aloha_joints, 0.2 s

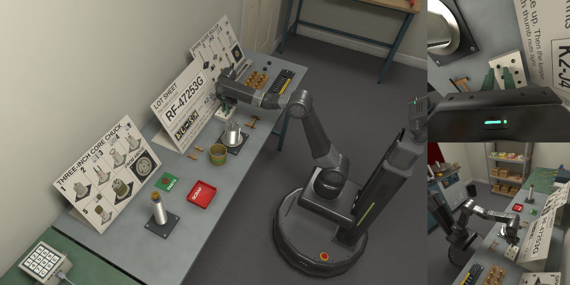R joints -9 43 41 0 97 -68, 682 32 62, 0 0 -100, 97 -22 0, 20. Torso joints 185. Base. Camera 86 1146 1293, 33 -55 -76, -86 -52 0
[-0.156, 0.744, 0.714, 0.004, 1.684, -1.189, 0.18, 0.185, 0.000, 0.000, 0.000]

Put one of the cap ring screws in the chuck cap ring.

[-0.158, 0.743, 0.732, 0.000, 1.669, -1.187, 0.18, 0.185, 0.000, 0.000, 0.000]
